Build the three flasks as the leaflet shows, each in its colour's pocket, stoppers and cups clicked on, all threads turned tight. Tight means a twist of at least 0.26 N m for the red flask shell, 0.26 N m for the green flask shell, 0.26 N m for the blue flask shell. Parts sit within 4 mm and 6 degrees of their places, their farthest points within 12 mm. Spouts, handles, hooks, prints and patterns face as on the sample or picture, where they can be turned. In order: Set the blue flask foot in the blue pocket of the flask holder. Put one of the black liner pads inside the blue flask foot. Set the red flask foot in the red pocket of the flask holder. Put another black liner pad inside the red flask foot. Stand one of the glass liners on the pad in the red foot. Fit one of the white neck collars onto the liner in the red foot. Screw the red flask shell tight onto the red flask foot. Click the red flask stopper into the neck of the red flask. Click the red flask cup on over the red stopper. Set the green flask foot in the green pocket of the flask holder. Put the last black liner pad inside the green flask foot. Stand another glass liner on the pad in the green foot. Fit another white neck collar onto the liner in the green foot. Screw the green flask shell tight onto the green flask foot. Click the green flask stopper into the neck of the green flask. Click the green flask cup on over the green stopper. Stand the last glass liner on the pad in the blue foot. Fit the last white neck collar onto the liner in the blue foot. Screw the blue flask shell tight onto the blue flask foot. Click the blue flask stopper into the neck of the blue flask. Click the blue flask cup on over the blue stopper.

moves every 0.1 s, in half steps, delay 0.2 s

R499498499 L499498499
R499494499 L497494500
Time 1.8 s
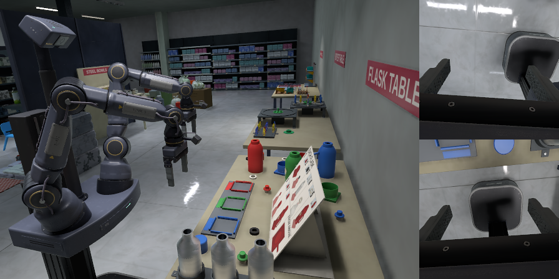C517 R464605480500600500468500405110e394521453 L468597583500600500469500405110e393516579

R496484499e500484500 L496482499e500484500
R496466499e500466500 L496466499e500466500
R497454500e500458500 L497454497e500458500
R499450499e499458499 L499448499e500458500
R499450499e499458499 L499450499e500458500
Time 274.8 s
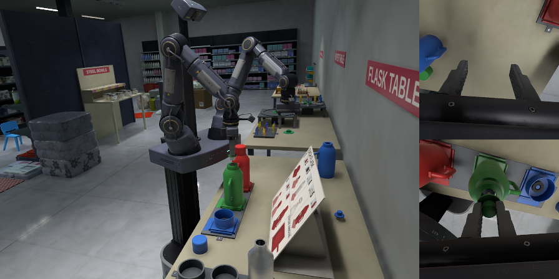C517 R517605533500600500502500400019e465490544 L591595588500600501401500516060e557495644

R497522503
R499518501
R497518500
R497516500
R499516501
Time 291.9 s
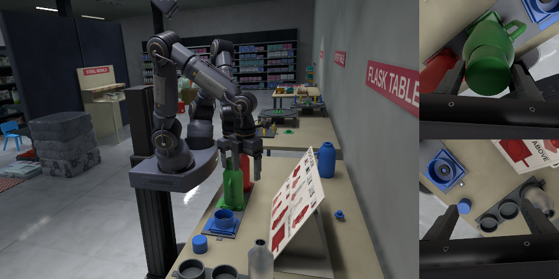C517 R522595458500600500559500419090e463492484 L516618534500600500414500448067e513497580

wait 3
L499500504
hold
L500500503
hold
hold
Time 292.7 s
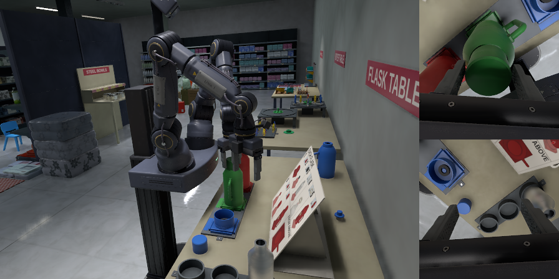C517 R522595458500600500559500419090e463492484 L516618534500600500414500449067e513497580

hold
R498500493500502500500 L497492503
R500504480500506500500 L499478504
R504514450500514500500 L500450503
R505526421500522500500 L503426506
R506536405499526499500 L514424520500502500500
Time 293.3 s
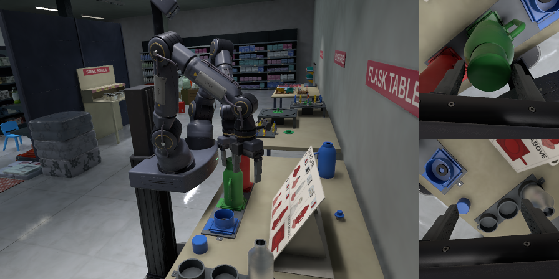C517 R523597452500600500554500416090e466493483 L516613534500600500414500449067e512495584

R506542400499528499500 L530436538500504500500
R504548398500530500500 L549458559500506500500
R504554404499528499500 L563478576500510500500
R503554414497524500500 L569488581500510500500
R503550425497522500500 L569490584501510499500
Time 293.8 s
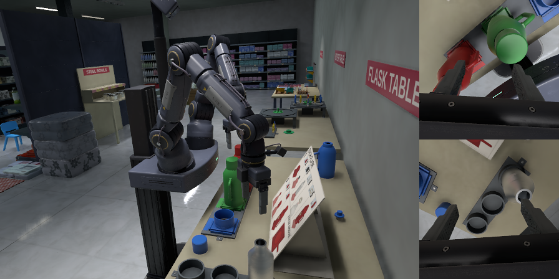C517 R524610425500600501531501405090e482504471 L527599546500600499412500453067e511491605

R502536449499516499500 L572488584501510499500
R501518473499508499500 L572488587500510500500
R500504492 L570490585500510500500
L570490583501510499500
L570492583501510499500
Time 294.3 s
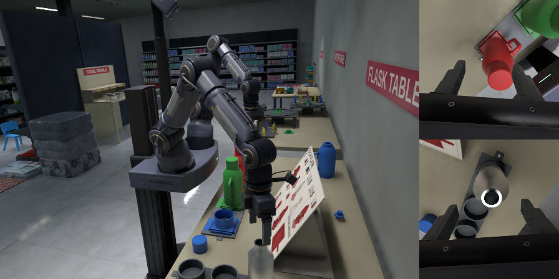C517 R525618413500600500519500402090e489512464 L547596568500600499408499462067e510491620

L570496583500510500500
L565500577500510500500
L557502570501508499500
L537502545501506499500
L519500524
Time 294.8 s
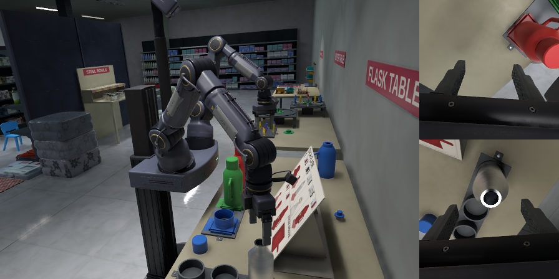C517 R525618413500600500519500402090e488512464 L565595589500600500405500470067e511493625

L506500508
hold
hold
hold
hold
hold
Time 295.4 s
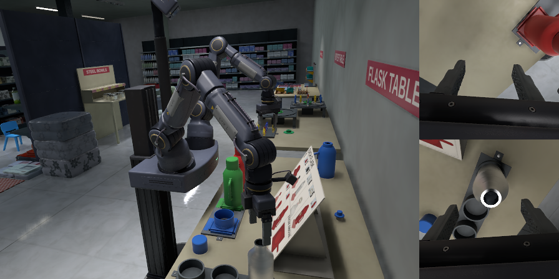C517 R525618413500600499519500402090e488512464 L568596592500600500404500471067e512493625

hold
L497498500
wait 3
R500522500
R501548499
R501566499 L499500501
R500570500
R497568503
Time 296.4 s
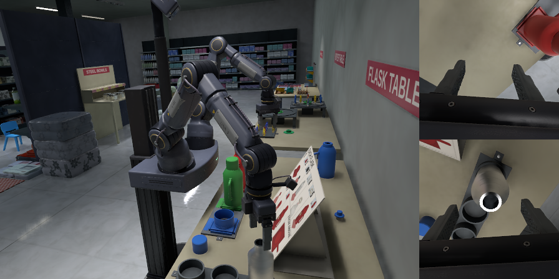C517 R526625412500600500519500402090e492517461 L568595592500600500404500471067e512493625

R497558503
R499542501
R499524501
R499510501
hold
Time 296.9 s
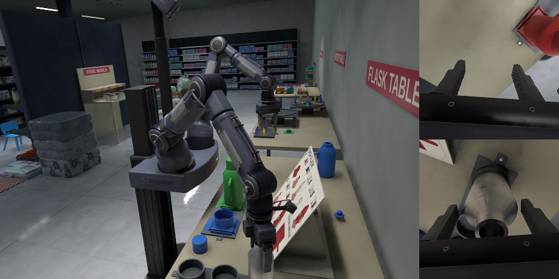C517 R525641412500600500520500402090e495525457 L568596592500600500404500471067e512493625

hold
hold
R499498501500500500477
hold
hold
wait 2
